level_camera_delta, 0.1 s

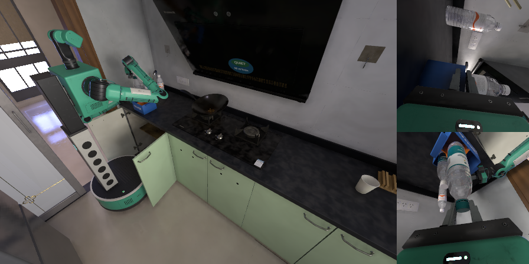R -579 523 1455, -13 79 60, -98 0 -22, 30. L -640 789 1616, 97 0 23, 0 -100 0, 14. Base. Camera 1687, -2 63 78, 100 3 0

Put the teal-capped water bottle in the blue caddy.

R503511503500500500470 L500503500500500501486 B500500500
